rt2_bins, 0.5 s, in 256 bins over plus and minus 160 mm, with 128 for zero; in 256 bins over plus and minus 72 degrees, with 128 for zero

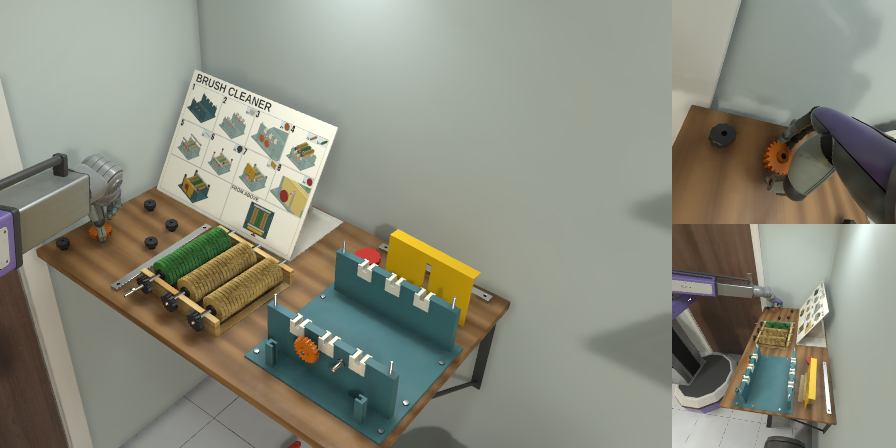R 685 367 17, 0 0 -100, 50 87 0, 40, tips 15 17 122, 24 71 123, 6 72 122, -8 31 78, -18 32 69. Base. Camera -12 -762 955, 66 47 -59, 61 -79 5

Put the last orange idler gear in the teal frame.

0 126 111 152 132 131 118 194 129 135 127 127 123 127 128 123 127 128 127 125 129 126 123 128 128 128
